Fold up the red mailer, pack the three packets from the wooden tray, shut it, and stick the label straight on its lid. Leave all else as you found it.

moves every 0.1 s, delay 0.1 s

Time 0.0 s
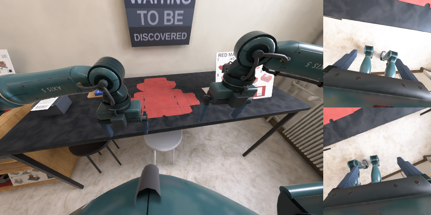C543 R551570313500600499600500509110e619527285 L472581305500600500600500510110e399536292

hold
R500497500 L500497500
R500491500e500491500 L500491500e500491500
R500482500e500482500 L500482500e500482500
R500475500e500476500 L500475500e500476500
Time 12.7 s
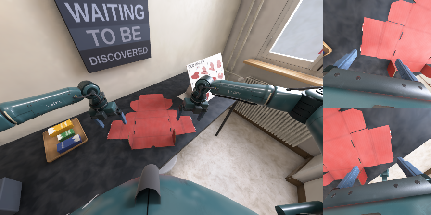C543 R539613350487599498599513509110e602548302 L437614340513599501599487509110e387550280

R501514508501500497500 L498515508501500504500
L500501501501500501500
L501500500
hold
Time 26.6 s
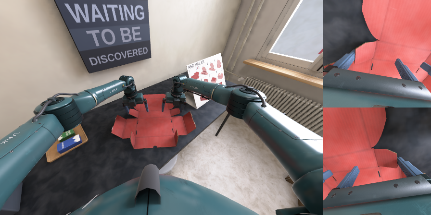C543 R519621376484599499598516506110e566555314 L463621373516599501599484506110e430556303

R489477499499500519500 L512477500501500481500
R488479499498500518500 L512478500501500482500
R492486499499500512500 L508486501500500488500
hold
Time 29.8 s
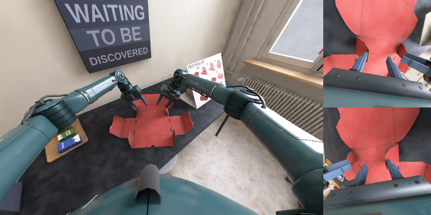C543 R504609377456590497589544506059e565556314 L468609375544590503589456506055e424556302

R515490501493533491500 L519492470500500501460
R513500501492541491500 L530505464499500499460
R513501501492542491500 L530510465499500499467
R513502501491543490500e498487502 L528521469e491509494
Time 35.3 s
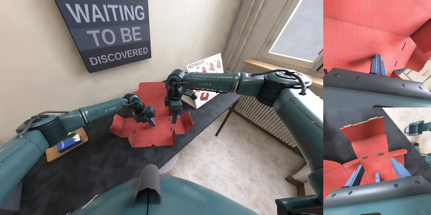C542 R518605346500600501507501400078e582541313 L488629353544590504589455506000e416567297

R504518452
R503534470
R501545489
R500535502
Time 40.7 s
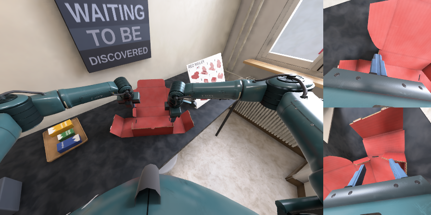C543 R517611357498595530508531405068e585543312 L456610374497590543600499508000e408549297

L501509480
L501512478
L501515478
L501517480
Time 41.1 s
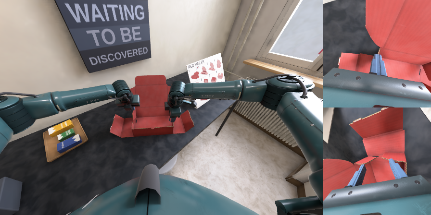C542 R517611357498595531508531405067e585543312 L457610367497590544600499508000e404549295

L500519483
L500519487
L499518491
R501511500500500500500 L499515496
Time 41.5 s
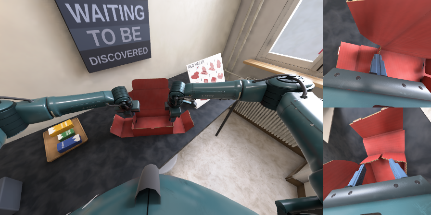C542 R517611357498595531508531405067e585543312 L458613360497590543600499508000e401550293

R501512501499500500495 L498514498
R502515501492502500500
R503518502484504499500
R503519502482503498500
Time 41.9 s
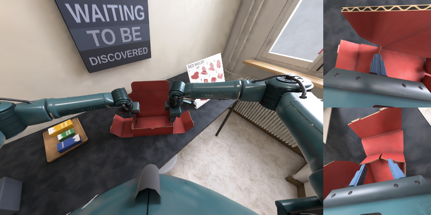C542 R517611357497597526507526404062e584543312 L458613359497590544600499508000e400550293

R502518502484502498500
R502518501489501498500
R502519501494500499500 L498513498
L498508497
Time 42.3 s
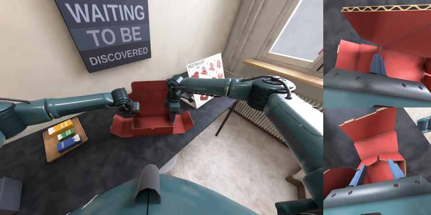C542 R517613357499600501504502400062e577546314 L458613359497590544600499508000e400550293

R502517501499500499500 L496500494496499501500
L484489486493498498500
L469478479489497493500
L453484476483495489500
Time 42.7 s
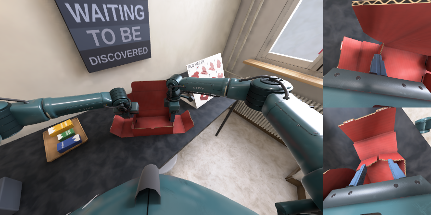C542 R517613357500600500504500400062e577546314 L455612355497592540600499509000e397549291

L445497479478494487500
L446513490476493485500
L455523499477494486500
L474518502485496491500
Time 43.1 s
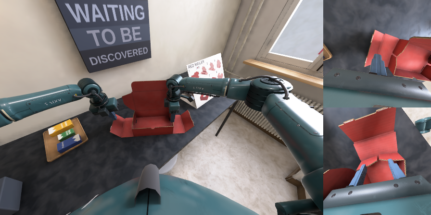C542 R517614357500600501504501400062e577546315 L435609347513598514597484520000e385547280

L491508502
L499502502
hold
R502517501499500500508 L500504502500500500500
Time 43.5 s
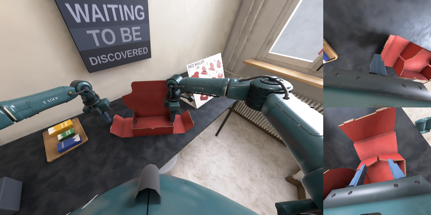C542 R517614357500600500504500400062e577546315 L428613347521598502594479525000e386550280

L501515501500500499500
L501527500500500497500
L502533499499500496500
L504531500500500496500
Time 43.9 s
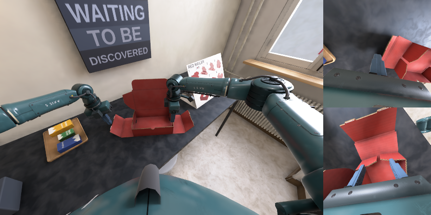C542 R517613357499600502504502400069e577546314 L428619346523597502594478525000e386552279

L512521502500500493500
L520510503501500490500
L525503504501500488500
R502519499 L525502502500500489500
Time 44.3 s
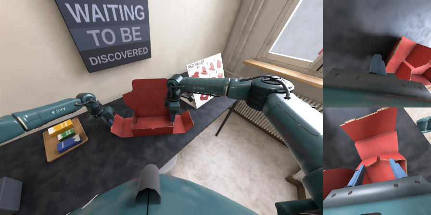C542 R517613357499600502504502400069e577546314 L432627347532595503591468525000e387558279

L517496503500500493500
L509491502500500497510
L507486502501502499509e498491501
R502519499 L508484502501503500516
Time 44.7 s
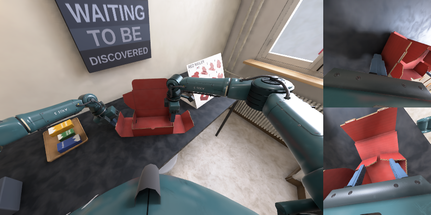C542 R517613357500600502504502400069e577546314 L439625347542591503588459525002e388559279

L510484503502504500500
L512484503502505500521
L515486503502505500500
L517489503502505500507
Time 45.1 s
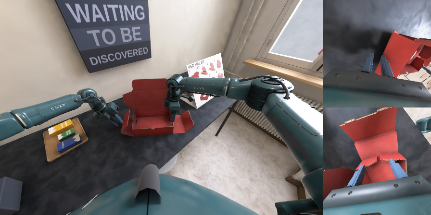C542 R517613357500600502504502400069e577546315 L442618347542591504589458519026e387556280

L518493503502505500500
L520495503502505500500
L521497503501504500500
L521499503501504500500
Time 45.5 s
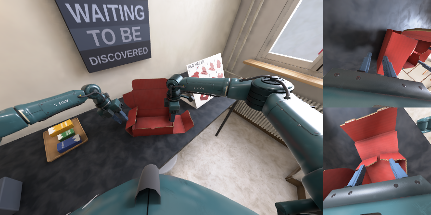C542 R517613357499600502504502400069e577546314 L449613348542591504590458511033e389555283

L519501503
L518503503
L516505502
L517506502
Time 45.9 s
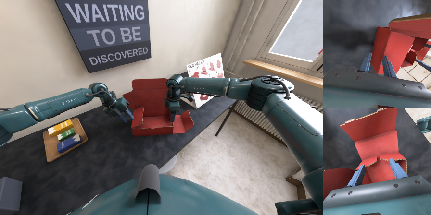C542 R517613358499600502504503400069e577546315 L456612349542591504590458508032e393555286

L515507502
hold
hold
hold
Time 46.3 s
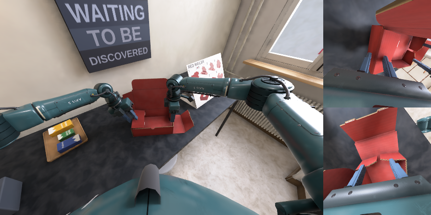C542 R517613357499600502504503400069e577546314 L461613349543590504590457508033e395555288

L503505502499500504500
L506508504501499508500
L505516509510496515500
L501522515520493520500
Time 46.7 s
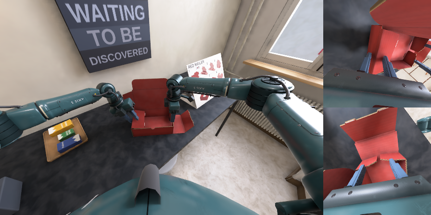C542 R517613358499600503504503400069e577546314 L462614349538592504592462508033e397555289

L499522518527493522500
L498519519530494519500
L500515518531495515500
L499511517528497511467
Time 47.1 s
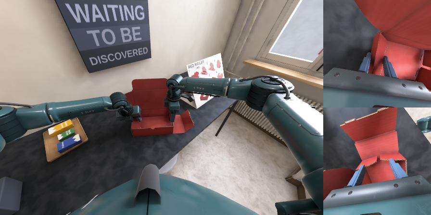C542 R517613358499600503504503400069e577546315 L462621355509592539599487508033e400553292

L496506512517499507500
L493505506506500505500
L495504504501500504500
L498502504
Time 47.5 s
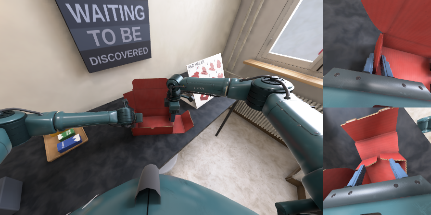C542 R517613358499600503504503400069e577546315 L460624359496579561600498509016e401557292

L501501504
L501500504
hold
L502501504500500500507
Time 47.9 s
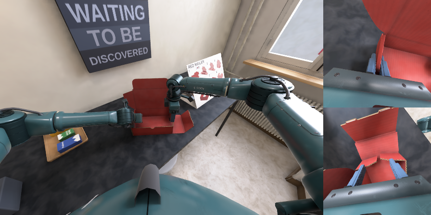C542 R517613358499600503504503400069e577546314 L459624359495579561600500508009e401557292

L502505504
L502509504
L501514504
L502517503
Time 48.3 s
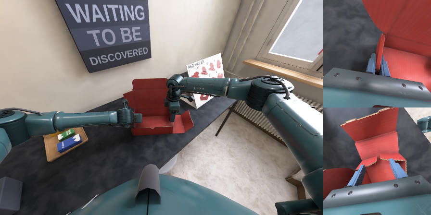C542 R517613358499600503504503400069e577546315 L459624359495578562600500508010e401557292

L502516502
L502515502498500500500
hold
hold
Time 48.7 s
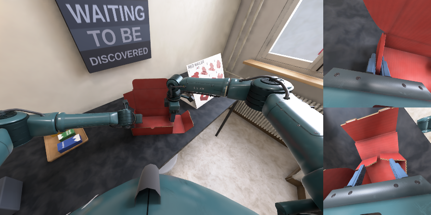C542 R517613358499600503504503400069e577546315 L459625359495578562600500508010e401558292

L502517502
L502519502
L502520503
L502521503500500501510
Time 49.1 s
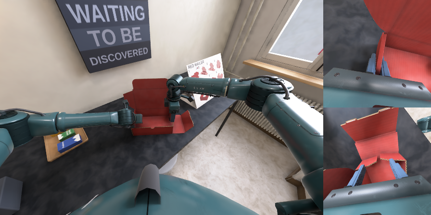C542 R517613358499600503504503400069e577546315 L459625359495579561600500509010e401558292

L500520503501500505508
L498519503501500508500
L498520503501500508500
L499521503
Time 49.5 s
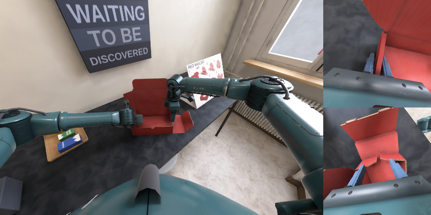C542 R517613358499600503504503400069e577546315 L459626359492580560600505508018e403558293

hold
hold
hold
R502518498 L500519503503498501500
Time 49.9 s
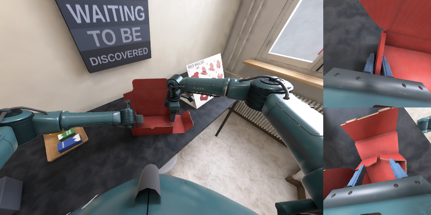C542 R517613358499600503504503400069e577546315 L459627359490580559600507507018e403557294

R502512499 L502511504503498497500
R503504498497499499500 L504504504503498494482
R507493493498495500500 L503503504504498495500
R514483489499489501460 L501503504
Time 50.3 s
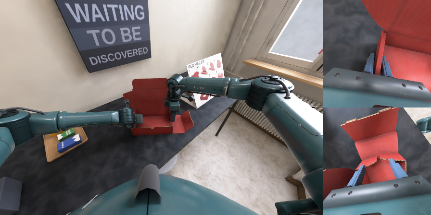C543 R518613357500600502505502400070e577545314 L460626358495581559600501507014e402557292

R524482492501475503460
R533491496503461505460
R539499498503455506460e540498482
R540501499503454505460
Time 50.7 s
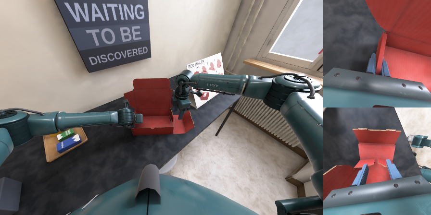C543 R527607354495600503538505408047e590543310 L460626359496580560600500507009e401557291

R539502501504454505462
R537506502504453506500
R530515508504453506500
R521523512504456505500
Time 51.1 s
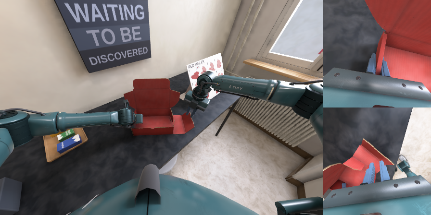C543 R543608353484599502586515451011e604544301 L460626359496580560600500508009e401557291

R510518509502472503500
hold
hold
hold
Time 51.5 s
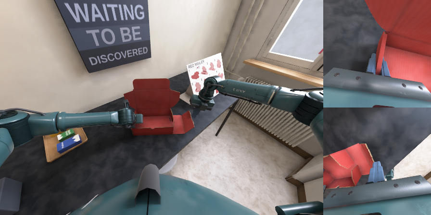C543 R549614356479598498597521491000e605548300 L460626358496580560600500508009e402557291

R500501501
hold
R500508500
R501519498500501502500
R501529496500502504500
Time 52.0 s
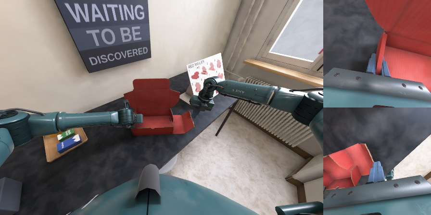C543 R549616356479598498597521490000e605548300 L460626359496580560600500508009e402557291

R501532495500503504500
R490530493499502506500
R476520494498501510500
R471507497499500512500
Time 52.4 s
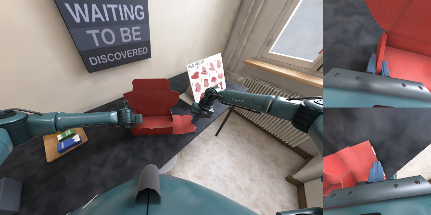C543 R548626355472596499595527487000e607553298 L459626359496580560600500507009e401557291

R474502499499500512500
R479498499499500510500
R487493499
R493488500500499502510e501493501
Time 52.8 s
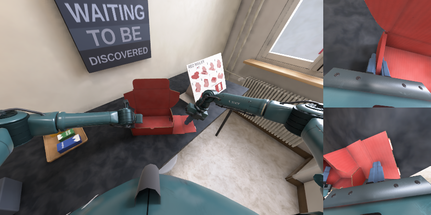C543 R538626354458591498590541486000e605557298 L460626359496580560600500507009e401557291

R496485500501497501509
R496484500502496500515
R493483500502496500500
R489484501502496500520
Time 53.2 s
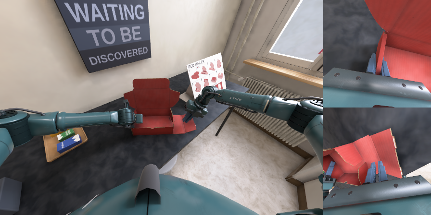C543 R536620354458591498590542491008e605555299 L460626359495580560600500507009e401557291

R487487500502495500500
R485489500502495500525
R483491500502495500500
R481494500502496500500
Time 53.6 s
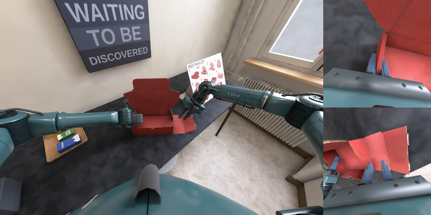C543 R530614354458591498591542498029e603552300 L460626359495580560600500507009e401557291

R480497500502496500500
R481498500
R483500500501499500500
R483502500
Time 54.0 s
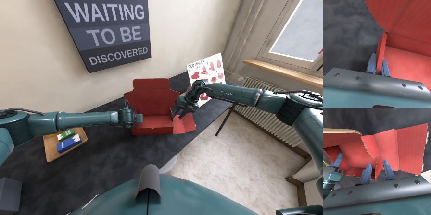C543 R522612354458591498591542503033e599552304 L460626359495580560600500507009e402557291

R484504499
R488503500
R494502500
hold
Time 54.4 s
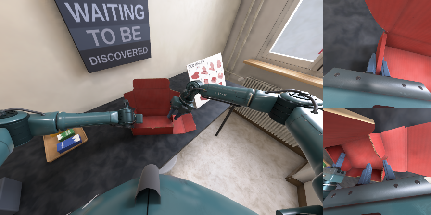C543 R517613354458591498591542504033e595553306 L460626359495580560600500507009e402557291

hold
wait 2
R501500499
hold
R500500499
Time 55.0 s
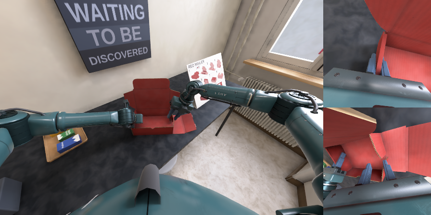C543 R517613353458591498591542504033e595553306 L460626359496580560600500507009e402557291

hold
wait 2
R497502501500500498500
R495504503502500494500
R496512508511503487500
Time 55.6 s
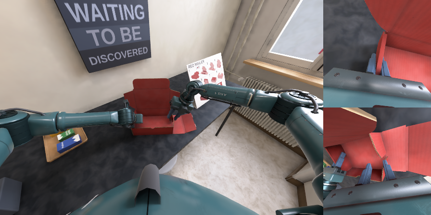C543 R516613353459591499591541504033e595553306 L460626359496580560600500507009e401557291

R497520512522507483500
R499523514530508483500
R498522517533506485500e485498507
R499523517531504489500
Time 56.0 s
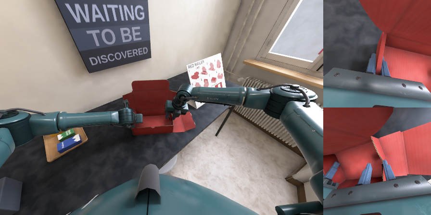C542 R515617358480594527598519504033e590549310 L459626359494580560599500510009e402558292

R499524517527502493467
R503523512515500496500
R507522507504499497500
R508521505498500497500
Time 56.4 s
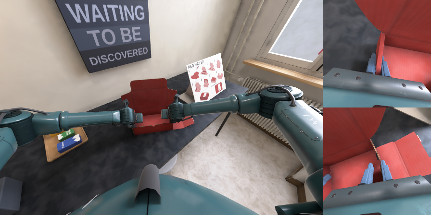C542 R515618363495577563600503504018e585551311 L458626360490580559599502514010e403558293

R505519506496500497500
R502518505
R499517504
hold
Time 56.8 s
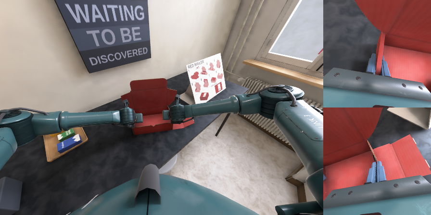C542 R517619363497576565600500505003e586550311 L458626360490580559599502514010e403558293

R498518504495501500506
R498522504
R500527504
R502531505
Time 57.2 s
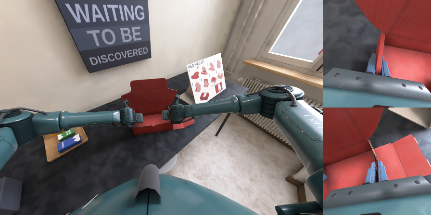C542 R517619363497577564600501505008e586551311 L458626360490580559599502514010e403558293

R503535505495500499500
R500503503499500500500 L500503503499500500500
hold
hold
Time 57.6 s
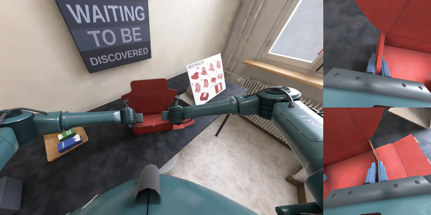C542 R517619363498575566600500504008e586551311 L458626360490580559599502515010e404558293

hold
hold
R500501500499500500512
R500496500
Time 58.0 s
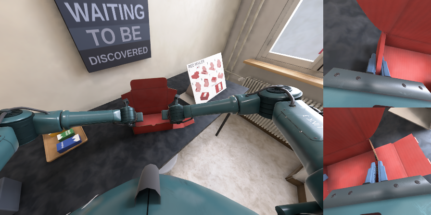C543 R516618363497576565600501504008e585551311 L458626360489581558599502516009e404558293

R501481498
R504468497498499500524
R516469499491498500500
R528479503483497499500
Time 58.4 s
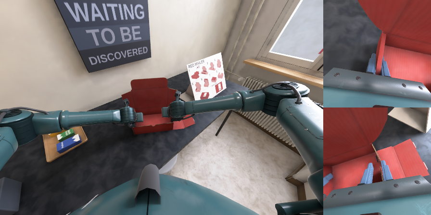C543 R517611362497576564600501504029e587546310 L459626359490581558599501515009e403558292

R538490507476496500500
R541498509473495500500
R541508510472494500500
R537516509473494500500
